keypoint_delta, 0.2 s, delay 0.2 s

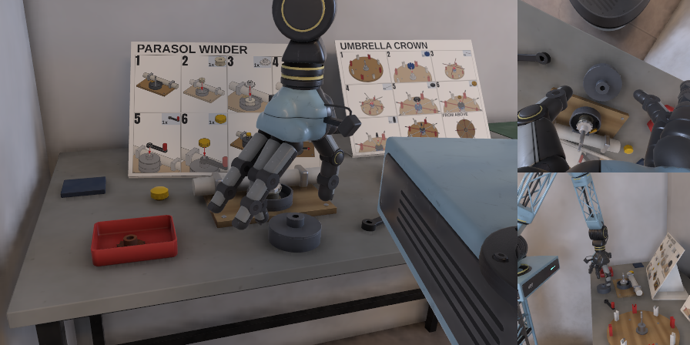R 63 288 630, 0 100 0, -79 0 -61, 110, tips 0 -68 176, 30 124 157, 0 65 178, -30 124 157. Camera 1139, 1 36 93, 100 -2 0

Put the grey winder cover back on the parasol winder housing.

R501521501492499495507499506t500505500i500500500m500496500r500501499
